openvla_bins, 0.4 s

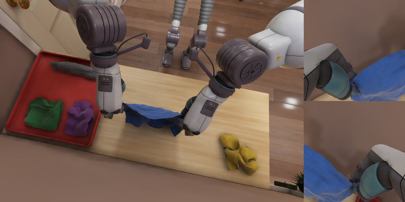R -108 16 539, -4 31 95, -10 95 -31, 0, tips 20 53 152, 31 64 155, 6 60 154. L 97 62 552, -23 24 94, 28 -91 30, 0, tips 20 -50 153, 30 -62 155, 4 -59 153. Base. Camera 765, 3 -29 -96

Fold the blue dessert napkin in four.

130 119 150 122 128 128 0 128 128 128 128 128 128 128 128 128 131 121 149 122 125 128 0 128 128 128 128 128 128 128 128 128 128 128 128
